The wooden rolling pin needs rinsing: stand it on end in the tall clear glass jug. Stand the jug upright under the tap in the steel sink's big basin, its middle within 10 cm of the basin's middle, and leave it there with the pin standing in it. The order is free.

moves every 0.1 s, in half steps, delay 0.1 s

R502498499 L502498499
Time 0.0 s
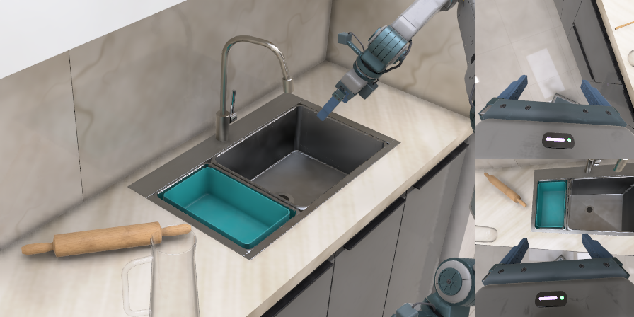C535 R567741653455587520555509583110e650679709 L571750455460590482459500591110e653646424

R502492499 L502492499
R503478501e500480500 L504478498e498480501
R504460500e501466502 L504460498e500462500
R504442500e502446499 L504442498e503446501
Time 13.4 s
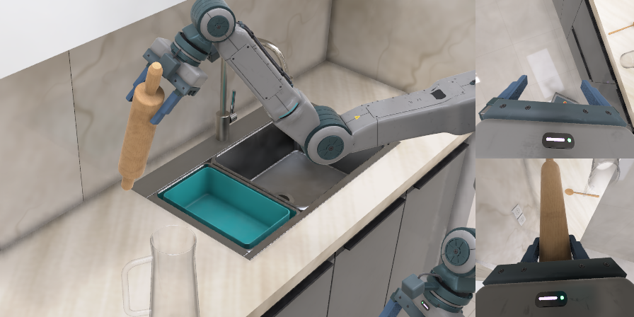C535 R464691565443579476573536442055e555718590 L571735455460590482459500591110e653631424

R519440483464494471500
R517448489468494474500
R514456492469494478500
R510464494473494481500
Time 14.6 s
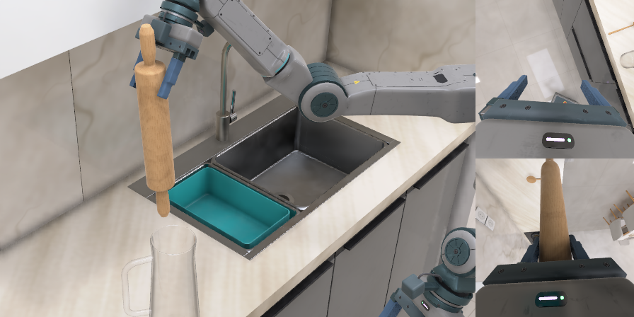C535 R468679561466578447581496441055e552699600 L571735455460590482459500591110e653631424

hold
hold
R510476487
R514466471499502498500
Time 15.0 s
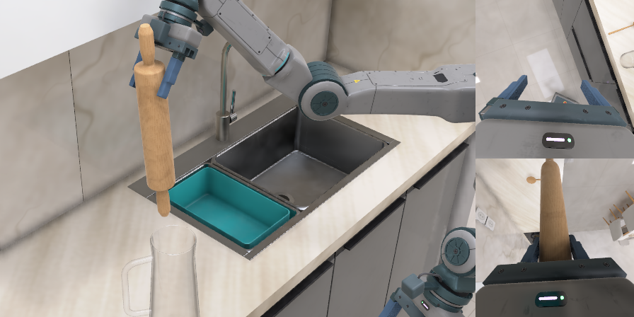C535 R468679561466578447581495441055e552698600 L571735455460590482459500591110e653631424

R520476453501502497500
R524506447
R523548456501500497500
R518582475
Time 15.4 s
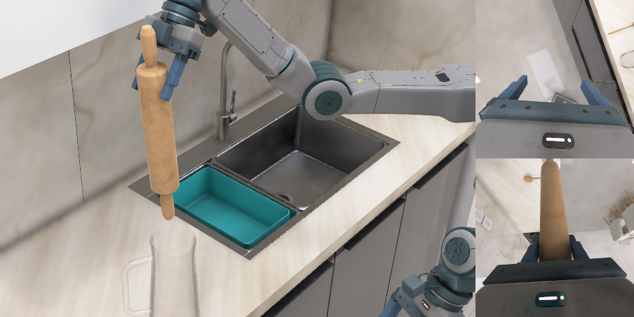C535 R470678554467579448580495441055e553695596 L571735455460590482459500591110e653631424

R515602494
R513612505
R515614509
R516612507
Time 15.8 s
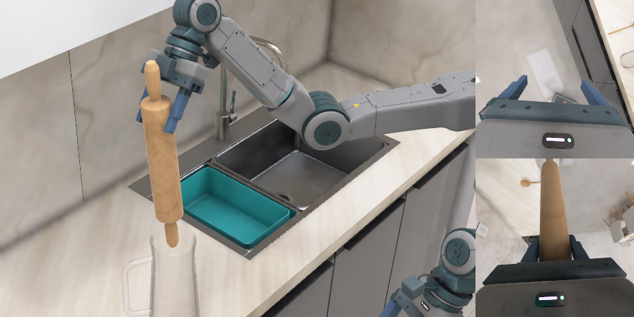C535 R471694551467579448580494441055e553711593 L571735455460590482459500591110e653630425

R519608503
R518606501
R515602500
R512600504
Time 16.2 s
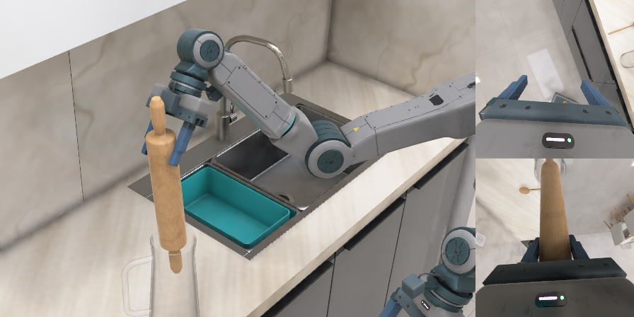C535 R473712552467579448580494441055e556728592 L571735455460590482459500591110e653631424

R511594506
R511590506
R513582505
R514578503
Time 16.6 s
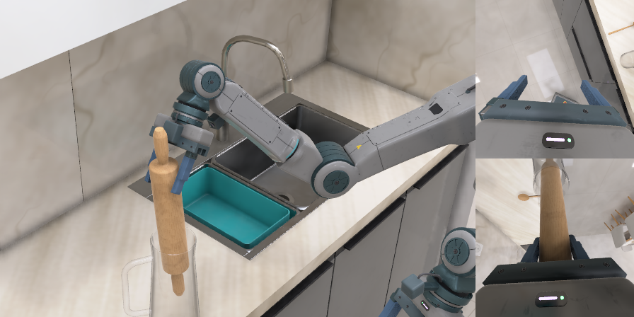C535 R474728552467579448580494441055e560741592 L571735455460590482459500591110e653630424

R514572503
R512568504
R510562503
R506558504
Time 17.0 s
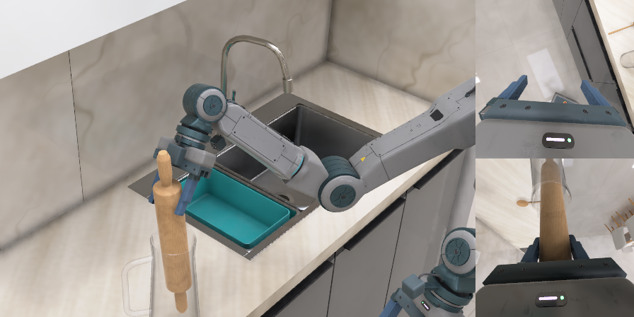C535 R475740552467579448580494441055e565750591 L571735454460590482459500591110e653631424

R506554504501500497500
R504548505
R503544503
R503538503501500497500
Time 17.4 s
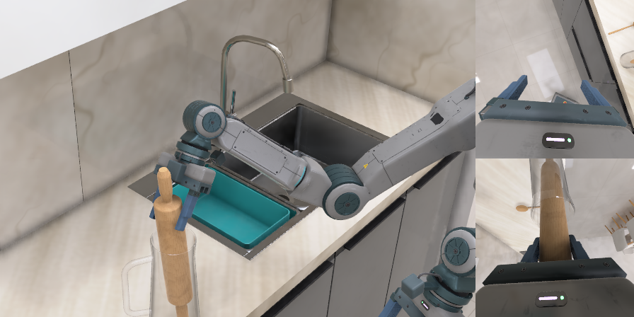C535 R475750552468579448580494441055e568756592 L571735455460590482459500591110e653630424

R503534501500500496500
R501528502
R502522504
R502516504
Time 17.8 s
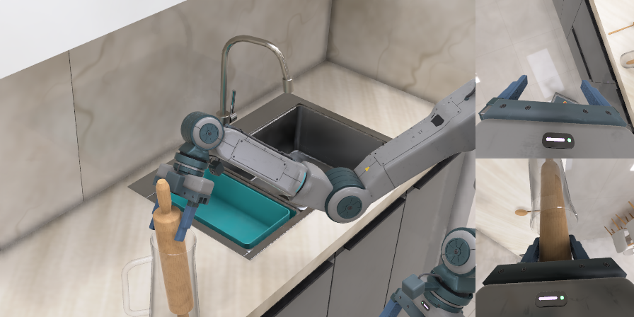C535 R475756551469580449580493441055e569758592 L571735454460590482459500591110e653631424

R502508504
hold
hold
hold
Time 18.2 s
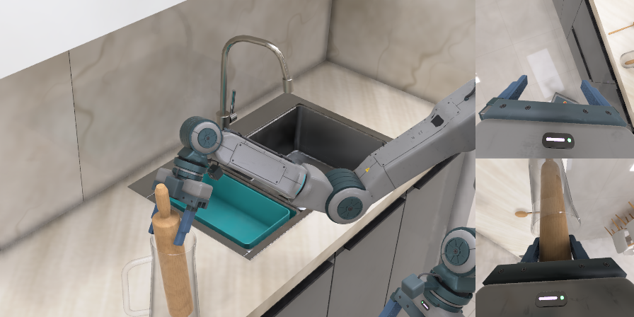C535 R475758552470580449580493441055e570759592 L571735455460590482459500591110e653630424

hold
hold
R506494504
R506492504
hold
R506492504
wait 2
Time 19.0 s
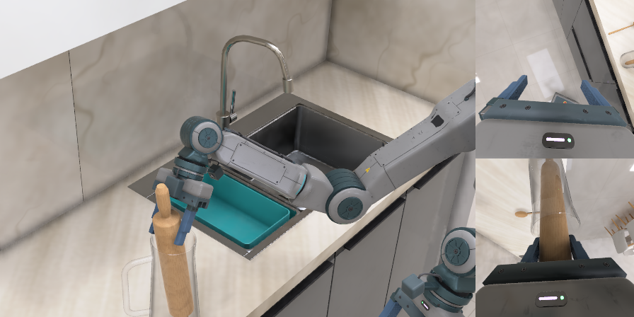C535 R475758552470580449580493441055e570759592 L571735455460590482459500591110e653630424

hold
R503496503500500500525
hold
hold
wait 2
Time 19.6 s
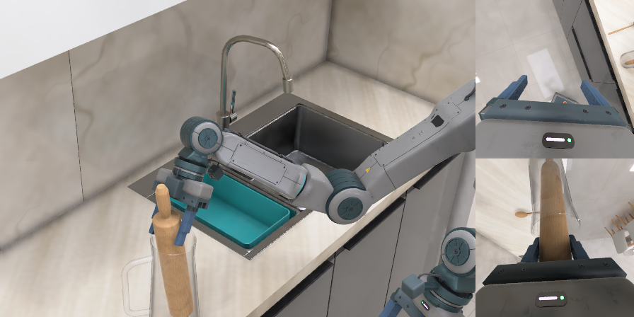C535 R475758552470580449580493441061e570759592 L571735455460590482459500591110e653631424

hold
hold
hold
R506490508500500500516
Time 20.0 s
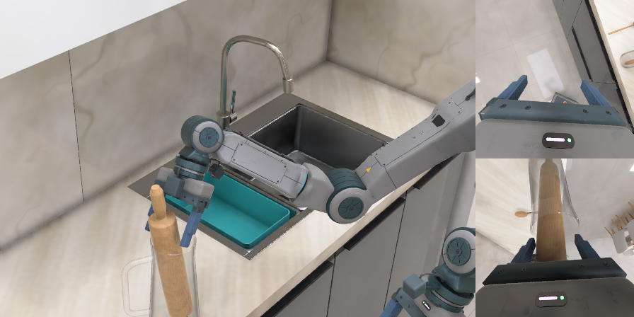C535 R475758552470580449580493441080e570759592 L571735455460590482459500591110e653630424

R513470521
R522450532498500501514
R528436542
R529430544
